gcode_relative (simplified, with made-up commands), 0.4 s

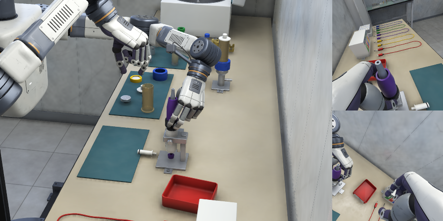R 471 -223 375, 0 0 -100, 100 0 0, 15, tips 15 26 124, 15 68 125, 6 44 74, -10 40 66, -22 39 59. L 553 -46 144, -40 -6 -91, -16 99 0, 32, tips 15 -22 124, 25 -69 125, 6 -69 125, -10 -40 61, -21 -40 55. Camera 712 -1379 897, -12 87 -47, 99 15 2

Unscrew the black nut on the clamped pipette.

T2 G91 G1 X0.3 Y0.7 Z0.2 A0.0 B0.0 C34.1 S17.0
T2 M100 (ring) 0.1 -0.4 -2.5
T2 M100 (little) -0.6 0.2 -1.4
